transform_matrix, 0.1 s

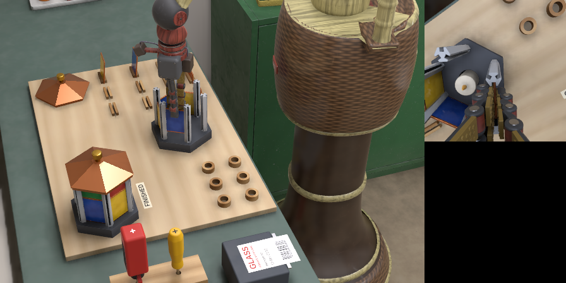R 507 275 1040, 0 0 -100, 32 95 0, 2. Base. Camera 564 1667 2111, -8 -76 -65, -99 11 0
matrix: -0.949 0.315 -0.003 0.507 0.315 0.949 -0.004 0.275 0.002 -0.004 -1.000 1.040; gripper: 0.002
base: 0.000 0.000 0.000

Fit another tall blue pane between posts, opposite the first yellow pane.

matrix: -0.949 0.315 0.003 0.507 0.315 0.949 0.000 0.275 -0.003 0.001 -1.000 1.019; gripper: 0.000
